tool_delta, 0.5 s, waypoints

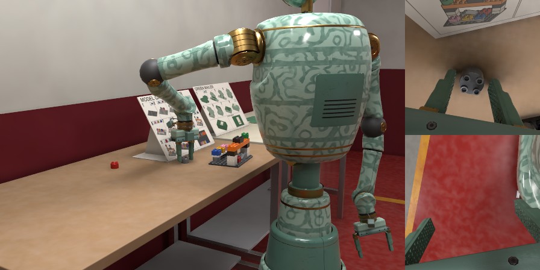R 673 763 1531, 22 96 -20, -98 21 -3, 110. L -74 420 1684, 0 100 -1, 81 1 58, 46. Base. Camera 1301, 0 19 98, 100 1 0

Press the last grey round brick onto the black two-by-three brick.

R500500500 L500499502500500500473 B500500500
